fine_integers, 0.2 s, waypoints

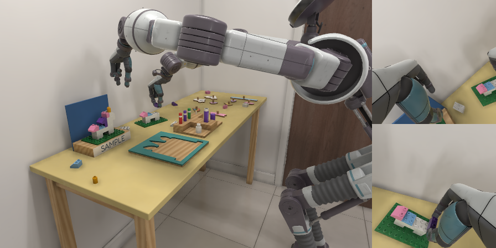R 885 113 101, -2 0 -100, 94 -35 -2, 13, tips 21 34 153, 23 81 155, 9 55 79. L 900 349 256, 0 1 -100, -98 18 0, 26, tips 21 -26 153, 22 -90 155, 9 -54 93. Base. Camera 92 1189 461, 46 -82 -34, -87 -49 -1
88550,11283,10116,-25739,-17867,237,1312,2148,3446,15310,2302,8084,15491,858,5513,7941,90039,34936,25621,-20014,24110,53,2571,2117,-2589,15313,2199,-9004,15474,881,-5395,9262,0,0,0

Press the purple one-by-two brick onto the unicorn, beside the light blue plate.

89718,13280,8316,-25261,-18535,-33,0,2252,4849,14966,2498,6725,15168,857,5516,7932,90021,34912,25568,-19985,24121,79,2574,2130,-2592,15315,2142,-9011,15470,876,-5409,9233,8,-8,2
